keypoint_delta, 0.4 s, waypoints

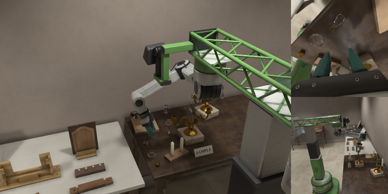R 14 1056 1428, 35 93 -6, 17 0 98, 48. Base. Camera 1947, -1 49 87, 100 3 0

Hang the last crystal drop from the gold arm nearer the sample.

R517506505407516520443516498 B500500500
